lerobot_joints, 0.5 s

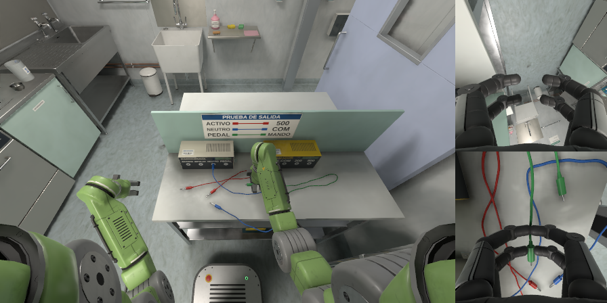R joints -9 -8 44 67 132 130 -41, 488 -136 56, 0 -2 -100, -100 -5 0, 0, tips 19 -7 132, 18 5 133, -18 11 131, -18 -13 131. L joints 34 -21 28 115 147 106 23, 429 429 159, 48 31 -82, -8 95 31, 30, tips 19 23 131, 18 -23 131, -18 -23 131, -18 23 131. Torso joints 847. Base. Head 0 52. Camera 108 1 807, 61 0 -79, 0 -100 0
{"right_j1.pos": -9.2, "right_j2.pos": -8.0, "right_j3.pos": 44.3, "right_j4.pos": 67.2, "right_j5.pos": 131.9, "right_j6.pos": 129.7, "right_j7.pos": -40.7, "right_grip.pos": 0, "right_thumb_x.pos": 19.4, "right_thumb_y.pos": -6.7, "right_thumb_z.pos": 132.1, "right_index_x.pos": 18.4, "right_index_y.pos": 5.4, "right_index_z.pos": 132.7, "right_middle_x.pos": -18.4, "right_middle_y.pos": 11.2, "right_middle_z.pos": 131.1, "right_ring_x.pos": -18.4, "right_ring_y.pos": -13.1, "right_ring_z.pos": 131.1, "left_j1.pos": 34.0, "left_j2.pos": -21.0, "left_j3.pos": 28.0, "left_j4.pos": 115.2, "left_j5.pos": 147.1, "left_j6.pos": 105.7, "left_j7.pos": 22.7, "left_grip.pos": 24, "left_thumb_x.pos": 18.7, "left_thumb_y.pos": 23.3, "left_thumb_z.pos": 130.6, "left_index_x.pos": 18.4, "left_index_y.pos": -23.0, "left_index_z.pos": 130.6, "left_middle_x.pos": -18.4, "left_middle_y.pos": -22.6, "left_middle_z.pos": 130.7, "left_ring_x.pos": -18.4, "left_ring_y.pos": 22.8, "left_ring_z.pos": 130.7, "t1.pos": 847.5, "forward.pos": 0.0, "left.pos": 0.0, "turn_left.pos": 0.0, "pan.pos": -0.1, "tilt.pos": 52.1}

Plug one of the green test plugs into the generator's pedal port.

{"right_j1.pos": -13.3, "right_j2.pos": -3.1, "right_j3.pos": 39.5, "right_j4.pos": 67.3, "right_j5.pos": 131.5, "right_j6.pos": 131.1, "right_j7.pos": -15.8, "right_grip.pos": 0, "right_thumb_x.pos": 18.8, "right_thumb_y.pos": 18.8, "right_thumb_z.pos": 107.6, "right_index_x.pos": 18.4, "right_index_y.pos": -30.6, "right_index_z.pos": 92.8, "right_middle_x.pos": -18.4, "right_middle_y.pos": -23.9, "right_middle_z.pos": 97.7, "right_ring_x.pos": -18.4, "right_ring_y.pos": 22.8, "right_ring_z.pos": 98.0, "left_j1.pos": 33.9, "left_j2.pos": -21.0, "left_j3.pos": 27.9, "left_j4.pos": 115.2, "left_j5.pos": 147.1, "left_j6.pos": 105.7, "left_j7.pos": 22.8, "left_grip.pos": 24, "left_thumb_x.pos": 18.8, "left_thumb_y.pos": 23.3, "left_thumb_z.pos": 130.5, "left_index_x.pos": 18.4, "left_index_y.pos": -23.2, "left_index_z.pos": 130.6, "left_middle_x.pos": -18.4, "left_middle_y.pos": -22.6, "left_middle_z.pos": 130.0, "left_ring_x.pos": -18.4, "left_ring_y.pos": 22.6, "left_ring_z.pos": 130.1, "t1.pos": 847.5, "forward.pos": 0.0, "left.pos": 0.0, "turn_left.pos": 0.0, "pan.pos": -0.1, "tilt.pos": 52.1}
